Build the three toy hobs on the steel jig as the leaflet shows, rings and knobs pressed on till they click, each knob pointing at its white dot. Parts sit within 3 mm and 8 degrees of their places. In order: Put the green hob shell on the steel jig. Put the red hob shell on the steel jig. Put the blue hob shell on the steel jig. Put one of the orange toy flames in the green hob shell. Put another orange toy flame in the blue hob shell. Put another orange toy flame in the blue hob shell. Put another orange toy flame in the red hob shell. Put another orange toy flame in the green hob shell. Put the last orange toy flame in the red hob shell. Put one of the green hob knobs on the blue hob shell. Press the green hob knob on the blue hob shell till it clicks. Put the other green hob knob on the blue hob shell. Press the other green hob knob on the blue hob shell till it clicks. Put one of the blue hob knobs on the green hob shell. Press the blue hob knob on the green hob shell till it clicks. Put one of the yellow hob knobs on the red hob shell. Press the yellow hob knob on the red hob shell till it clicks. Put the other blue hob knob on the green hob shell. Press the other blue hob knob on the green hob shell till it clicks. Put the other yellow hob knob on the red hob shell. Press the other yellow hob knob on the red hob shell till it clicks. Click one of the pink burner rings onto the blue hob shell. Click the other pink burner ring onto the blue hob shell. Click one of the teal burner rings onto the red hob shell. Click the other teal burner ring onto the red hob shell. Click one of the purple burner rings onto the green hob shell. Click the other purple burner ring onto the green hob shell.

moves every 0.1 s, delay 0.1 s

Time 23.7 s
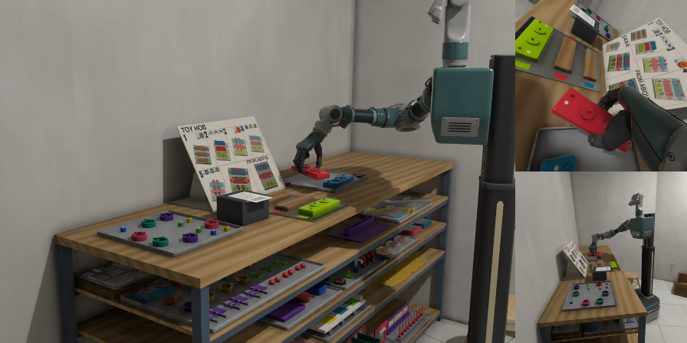C511 R544595760500600500416500445053t516512624i523579625m506579625r490542556l478542551e643552798

R491499466499467500500
R490499466499467500500
R491499466500466500500
R491499465500466500500
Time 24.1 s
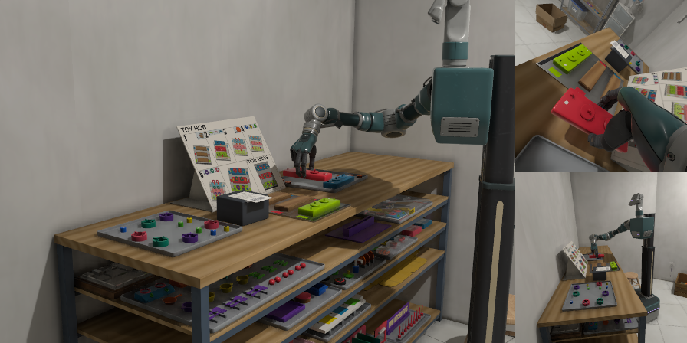C511 R540594746500600499452499412053t516512624i523579625m506579625r490542556l478542551e628557792

R491499465500467500500e458500478
R491499466500467500500
R491499466500467500500
R491499465500467500500
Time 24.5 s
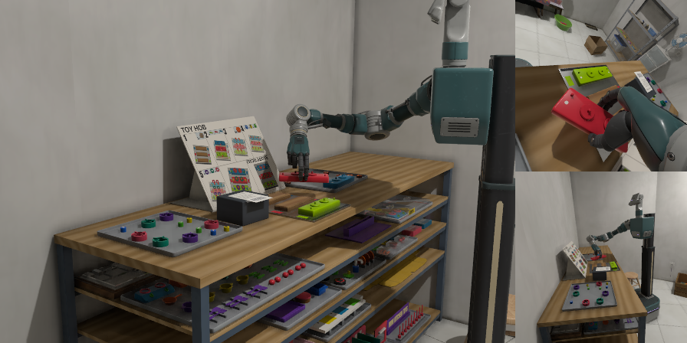C511 R536594732500600499500499400053t516512624i523579625m506579625r490542556l478542551e610557782

R491499465500467500500
R491499466500467500500
R491500466500467500500
R491501466500467500500e465485457
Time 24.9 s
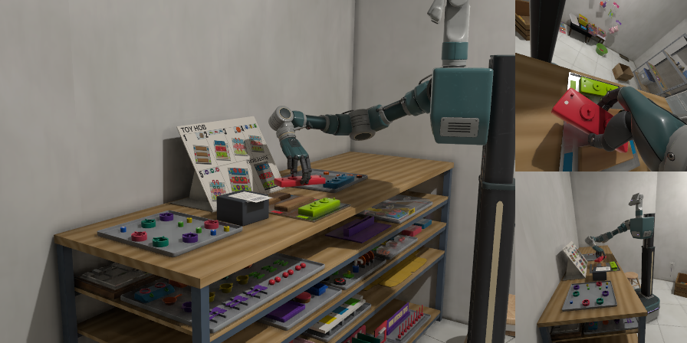C511 R531594717501600499548499412053t516512624i523579625m506579625r490542556l478542551e593555767

R491507467500470500500e469481458
R492513471500475501500e474481462
R495520480500485501500e484489472
R498521489e493499483
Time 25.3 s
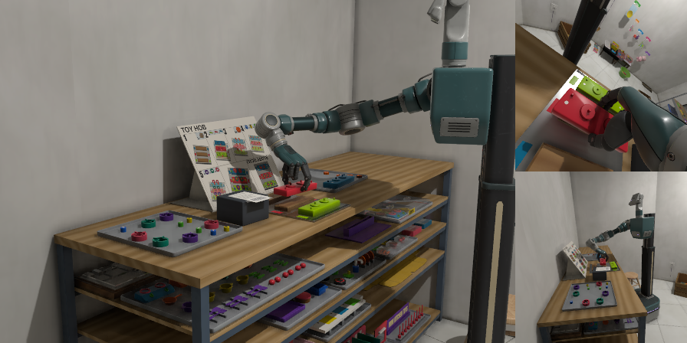C511 R527599704501600500579499439052t516512624i523579625m506579625r490542556l478542551e580548750

R500514496
R501505499
Rt500523497
hold
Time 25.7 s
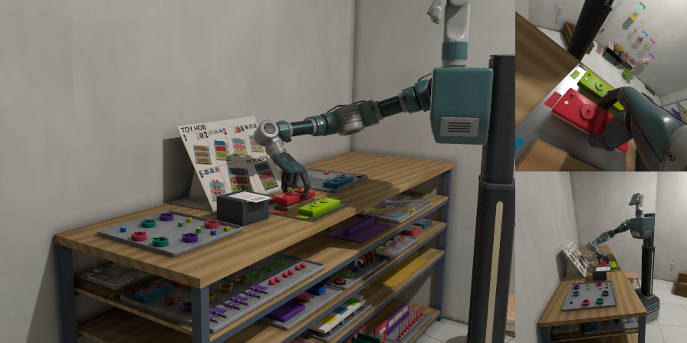C511 R527604703500600499580499440053t516512624i523579625m506579625r490542556l478542551e578548746

R501500498
R501500495
R500501493500499500500
R500502494
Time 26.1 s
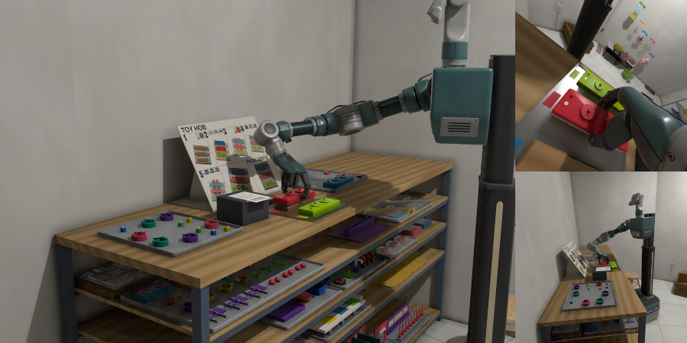C511 R527604702500600499580499440053t514512624i523579625m506579625r490542556l478542551e578549746

R501503497
R502505499
R501508500
R501509499
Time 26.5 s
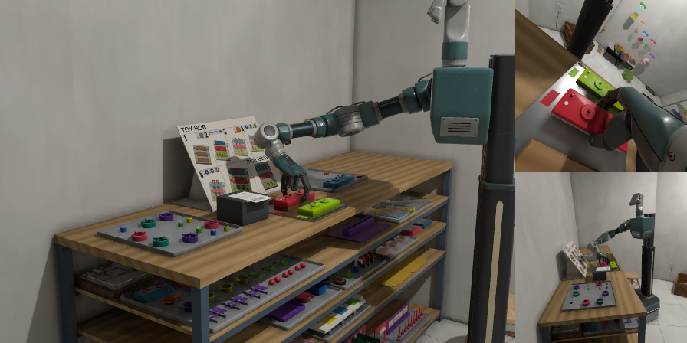C511 R527606701500600499580499441053t515512624i523579625m506579625r490542556l478542551e578549744

R501508499
R501505499
hold
hold
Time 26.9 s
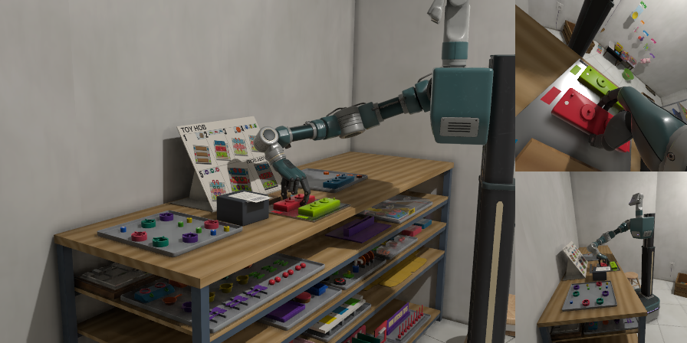C511 R527609701500600499580499440053t515512624i523579625m506579625r490542556l478542551e578550743

R501500499t501512499i500495500m500494499
R501499499t500501500i500500501m500500501
Rt500499500i500501500m500501500
Rt500499500i500501500m500502500
Rt500498500i500502499m500502499
Rt500498500i500503500m500503500
Rt500494500i500507500m500507500r500500503l501498502
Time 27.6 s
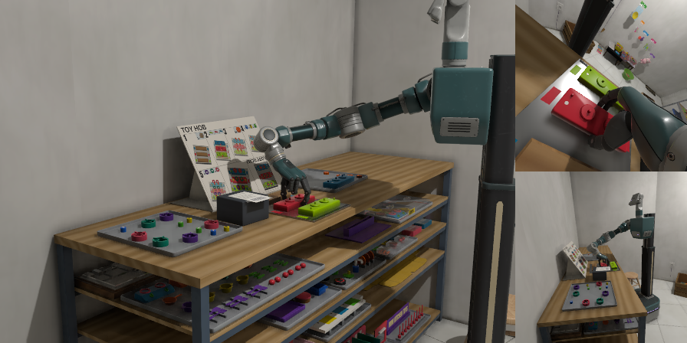C511 R527609701500600499580499441058t515509625i524582625m506582625r490542556l478542551e578550743

R501497499t500496500r500499504l501497503
R501486499t500498500r500497504l500498505
R502474501r500499505
R509470513r500499505e503486524
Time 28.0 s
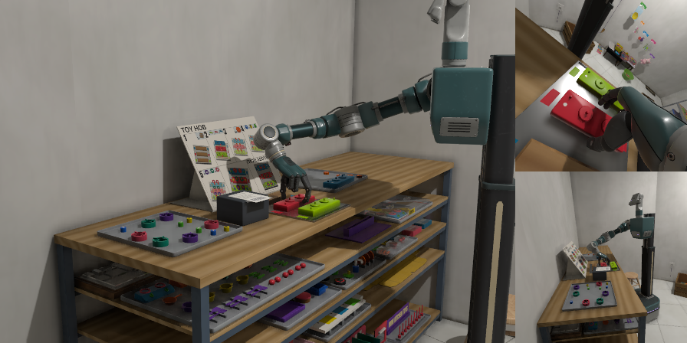C511 R527605701500600499580499441069t515505625i524588625m506588625r490540560l478539555e578550744

R517475527500499500500r500500504l501500502e509484537
R524485540e516490544
R528495545500499499500r500500502l501500502
R530500548500499499500l500500502
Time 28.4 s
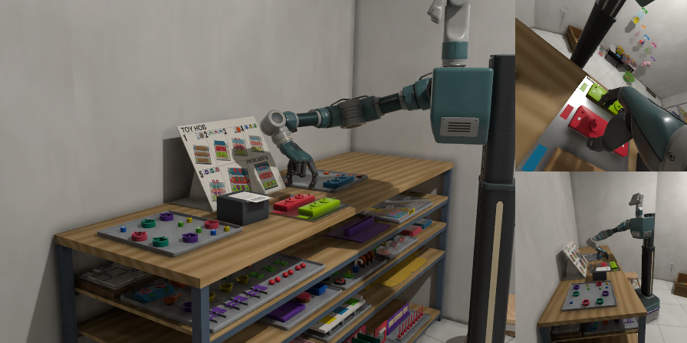C511 R534596714500600500581500442069t515505625i524588625m506588625r490540565l479539558e582544758

R529500547
R529499547500499499500e530497536
R529500547e529487535
R529499548500499499500e530485533
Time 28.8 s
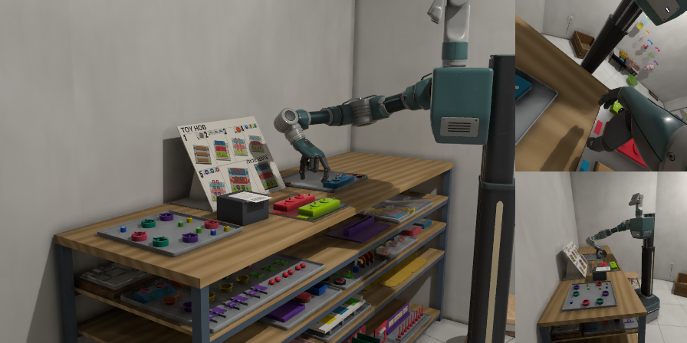C511 R547596735500600499582500443069t515505625i524588625m506588625r490540566l479539559e596545776

R529499547500499500500e532490529
R529499547500499500500e532494525
R529500547e532494522
R529500547501499499500e533492520
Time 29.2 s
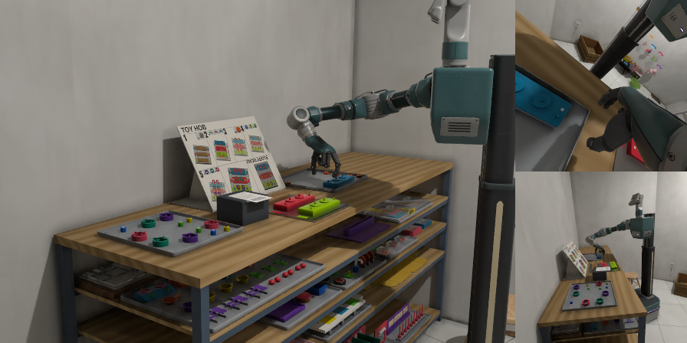C511 R559596756500600499583500444069t515505625i524588625m506588625r490540566l479539559e610540790

R529499547501498499500
R528500546
R526503543500499500500
R520509533
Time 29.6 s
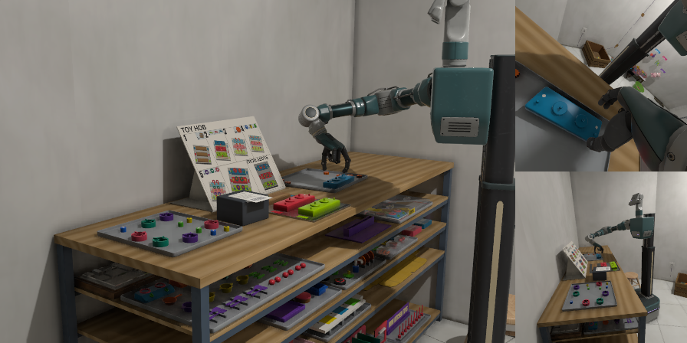C511 R571597776500600500584499445069t515505625i524588625m506588625r490540566l479539559e624537797

R513512521
R506509509
hold
hold
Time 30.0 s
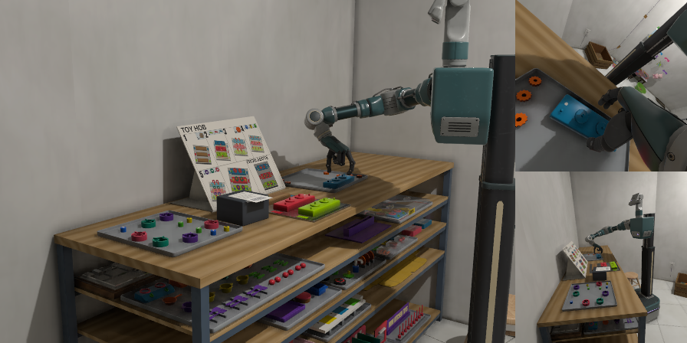C511 R575601785500600499584499446069t515505625i524588625m506588625r490540566l479539559e630537799

hold
R501499499
R501500499
R501508498
R501516497
R501518498
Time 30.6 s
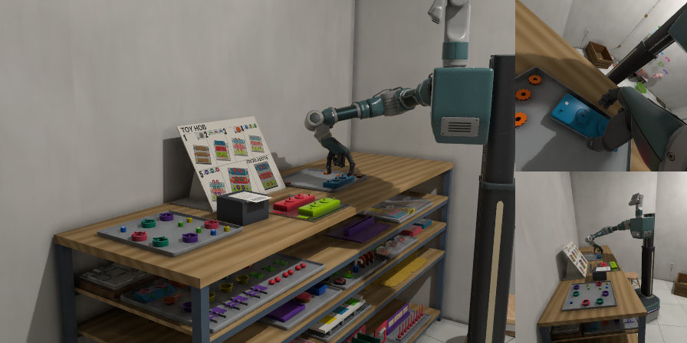C511 R576603784500600500584500446069t515505625i524588625m506588625r490540566l479539559e630537799

R501516499
R501510499
hold
hold
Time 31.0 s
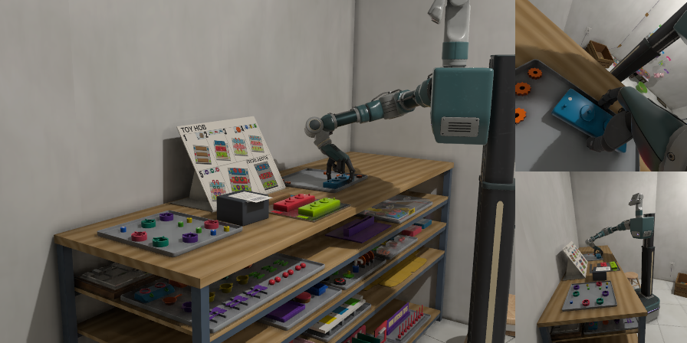C511 R576609784501600500584499446069t515505625i524588625m506588625r490540566l479539559e629540798

Rt500502500i500497500m500497500
Rt500504500i500495500m500495500
Rt500504500m500495500
Rt500504500i500494500m500495500
Rt500504500m500495500
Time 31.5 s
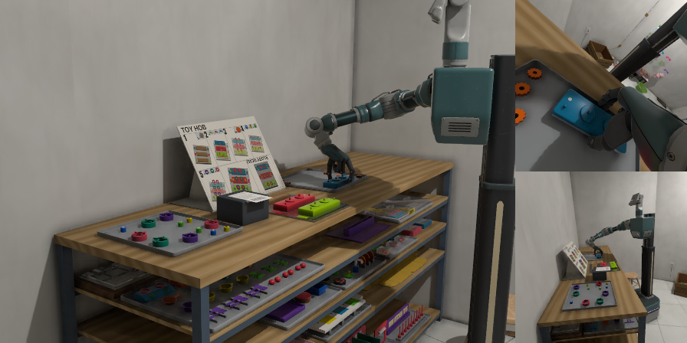C511 R576609784501600500584499446062t515508625i524587625m506584625r490540566l479539559e629540798

Rt500504500m500495500
Rt500499500i500494500m500498500
Ri500495500m500500499
Ri500495500
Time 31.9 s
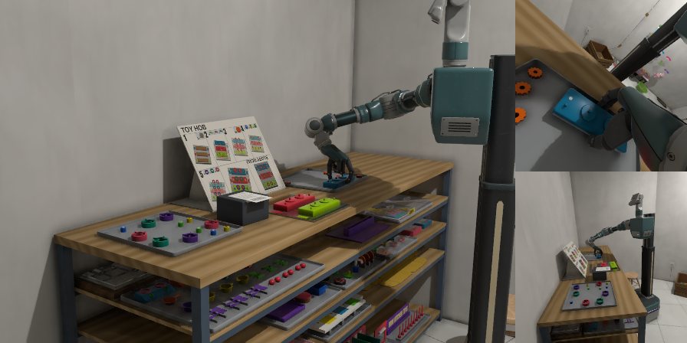C511 R576609784500600500584499446057t515509625i524581625m506581625r490540566l479539559e629540798

Ri500495500
Rt500506500i500499500m500498500r500500499
Rt501515499i499496500m500494500r500500497l500501498
Rt502523497i499492499m500490498l501500497
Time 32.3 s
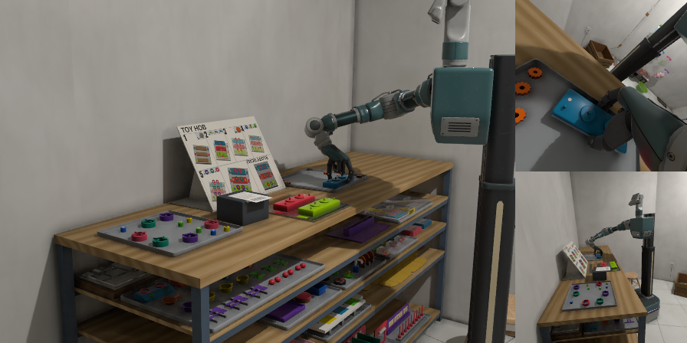C511 R576609784500600500584500446055t515509625i524579625m506580625r490540566l479539559e629540798

Rt502522497i499490498m500490498r500500497l501501497
R500497498t501523497i499487498m500488498r500500497l501501498
R500485498t501522497r500500497l500500498
R499473498500502500500r500500497l500500498
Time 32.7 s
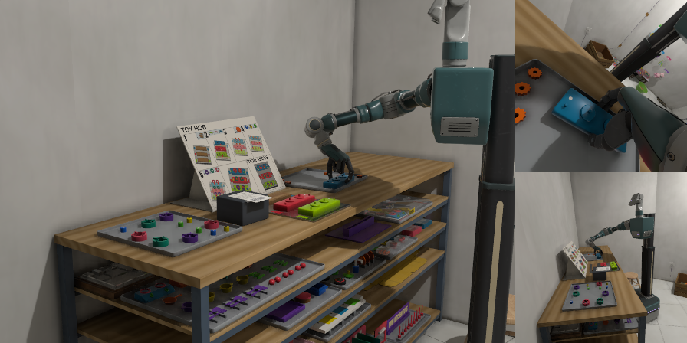C511 R576608784500600500584499446053t515511624i524579625m507579625r490540562l479540556e629540798

R496467495500509500500r500500497l500500498e503486504
R491469489500518500500
R484480483500527500500r500501497l500501498
R479491477500532500500
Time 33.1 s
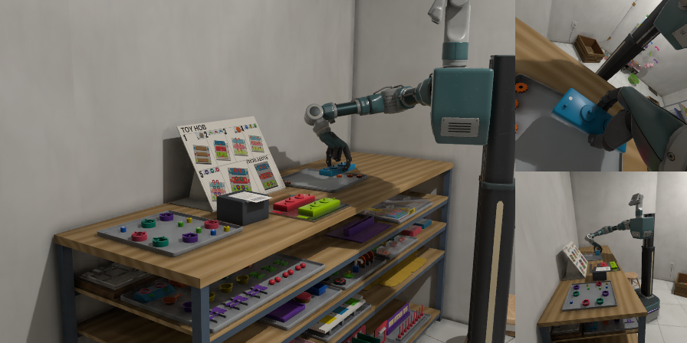C511 R573595781500600500573500431053t515511624i524579625m507579625r490540559l479540553e631535800

R476498474501534500500
R475499474501535500500m499488497r499501499l500501499
R476500474500535500500
R477500474500535501500e504501501
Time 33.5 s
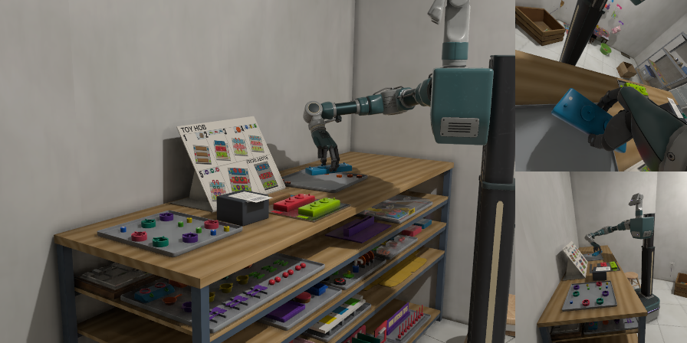C511 R562594771501600500530500405053t515511624i524579625m506579625r490541557l478542552e630537799

R476500474500535501500r500502499e507498502
R476500474500535501500
R476500474501535501500
R475500474501535501500
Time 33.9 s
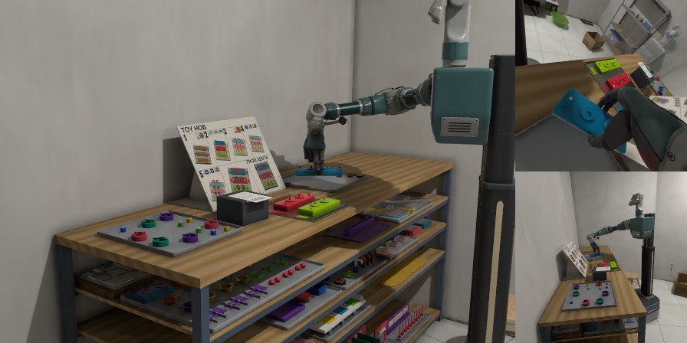C511 R552594760501600499479500402053t515511624i524579625m506579625r490543556l478542551e632537800

R475500474500535501500
R476500474501535501500
R476500473501535501500
R476500473501535502500
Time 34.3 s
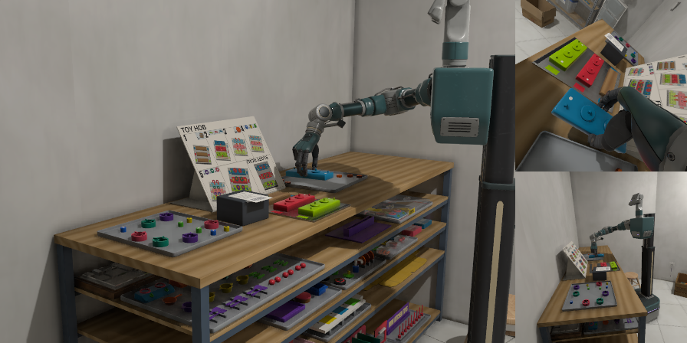C511 R541594750501600500433501426053t515511624i524579625m506579625r490543556l478542551e631537800

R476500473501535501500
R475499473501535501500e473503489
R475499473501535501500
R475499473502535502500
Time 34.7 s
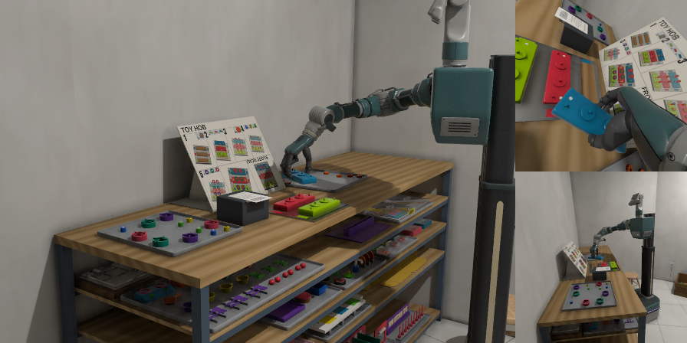C511 R530594739501600499405501468053t515511624i524579625m506579625r490543556l478542551e622538796

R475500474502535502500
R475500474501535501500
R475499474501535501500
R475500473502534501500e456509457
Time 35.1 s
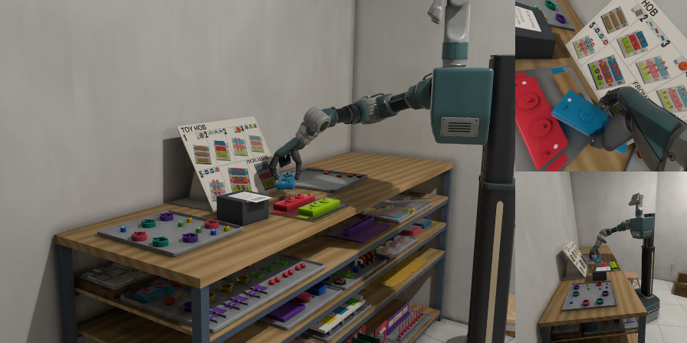C511 R520594728500600499402500519038t515520624i523573625m506573624r490543556l478542551e606544786

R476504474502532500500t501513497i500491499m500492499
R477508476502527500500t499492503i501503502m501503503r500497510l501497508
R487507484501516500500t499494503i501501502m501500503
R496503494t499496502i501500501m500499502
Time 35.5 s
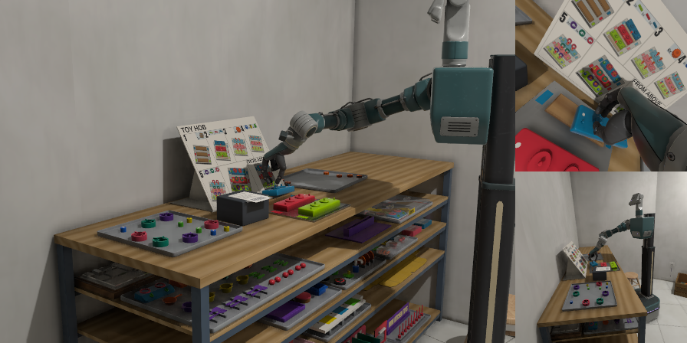C511 R510597718500600499418500558021t516531623i523566625m506567624r490541561l479540556e589548767

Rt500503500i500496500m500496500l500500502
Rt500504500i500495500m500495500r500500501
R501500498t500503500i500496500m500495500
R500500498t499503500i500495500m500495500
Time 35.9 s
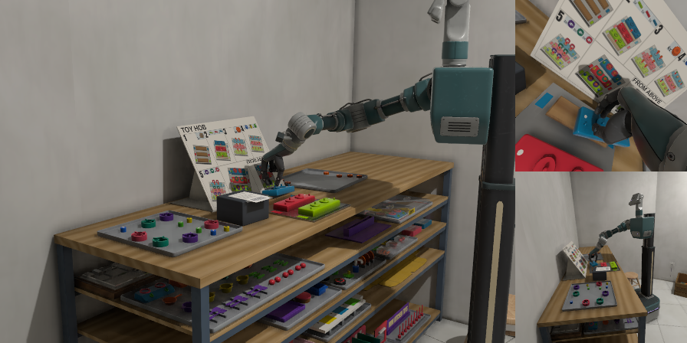C511 R509597718500600500420500560016t516532624i524563625m506563625r490540566l479539559e588548764

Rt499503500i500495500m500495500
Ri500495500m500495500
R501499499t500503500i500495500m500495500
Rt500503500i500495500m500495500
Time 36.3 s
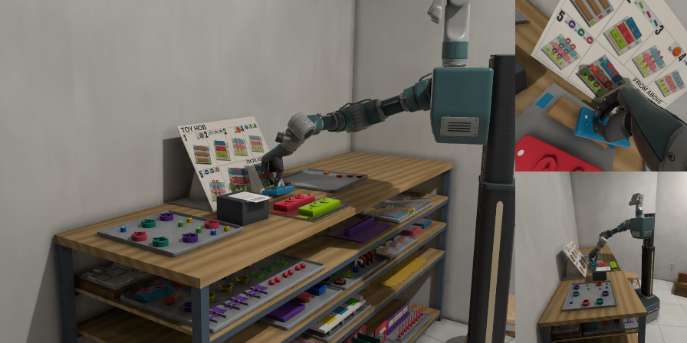C511 R509597718500600500420500559007t515535624i524557625m506556625r490540566l479539559e588549764

Rt500503500i500495500m500495500
Rt500503500i500496500
R501499500t500496501i500507500m500508500
R502497502499499499500t500490500i499509499m500515500
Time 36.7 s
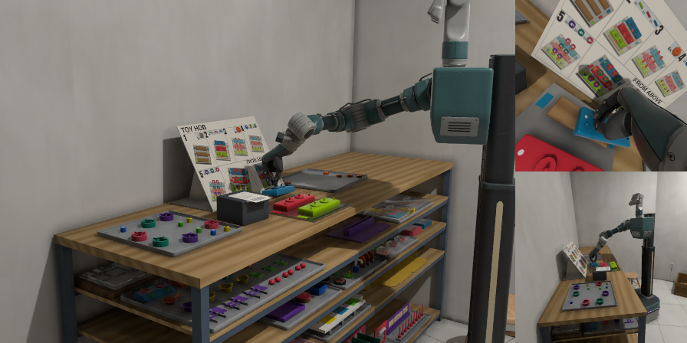C511 R509597718500600500419500559000t515538624i524552626m506551625r490540566l479539559e588548764

R502496504498497499500t500484500i500516500m500517500
R502496505498497499500t500483500i500516500m500518500
R503496505498497499500t500482500i500521500m500518500
R503496505497497499500t500482500i500521500m500519500
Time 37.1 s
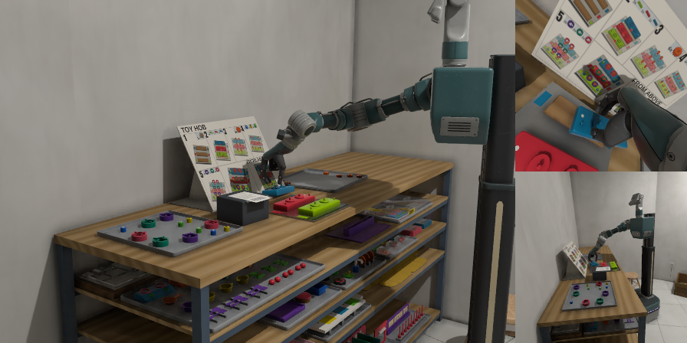C511 R510596720502600497417503556036t515521624i524570625m506573625r490540566l479539559e589548767

R503497506497497499500m500512500
R503499505498497499500
R503499505498497499500
R503500506497497499500
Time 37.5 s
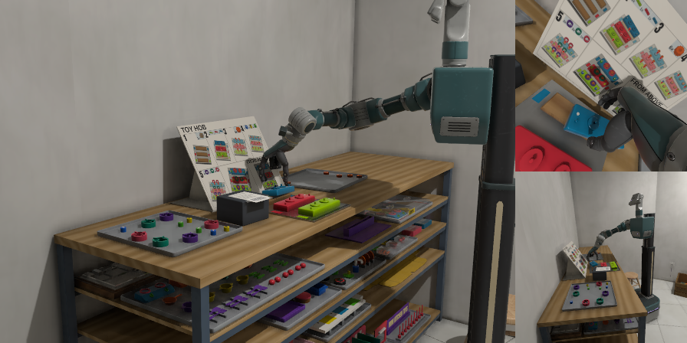C511 R511595723503600494415506552067t515506624i524588625m506588625r490540566l479539559e592547770

R503500506497497500500
R503501506498497500500
R503501505498497499500
R503502505497497499500
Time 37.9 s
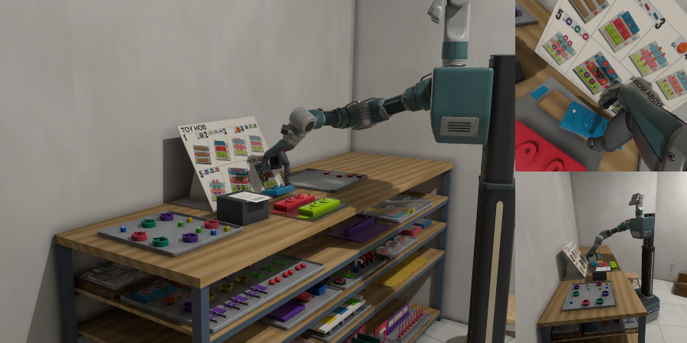C511 R512595726504599490413509548068t515505624i524588625m506588625r490540566l479539559e595548774

R502502505497497500500
R503502505498497499500
R503501506498497499500
R503502506497497499500
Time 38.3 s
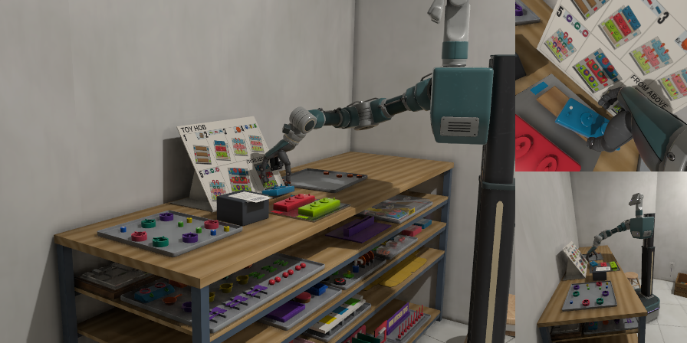C511 R513596728506599487411512544068t515505624i524588625m506588625r490540566l479539559e597548776

R503502505497497500500
R503502506497497500500
R502501504
R501500502499499500500
